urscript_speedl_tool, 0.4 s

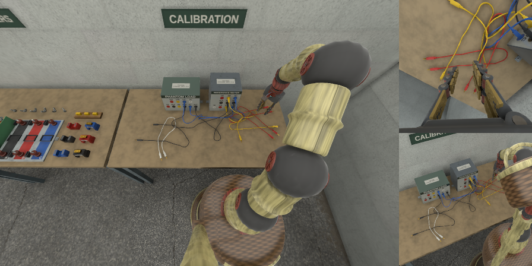R 402 766 568, 1 100 2, -61 -1 80, 34. Base. Camera 926, 0 88 47, 100 0 0

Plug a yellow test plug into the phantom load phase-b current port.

speedl(in_tool([-0.153, -0.170, 0.111, 0.04, 0.05, 1.05]), a=5)
rq_move(188)
set_base([0.000, 0.000, 0.000])
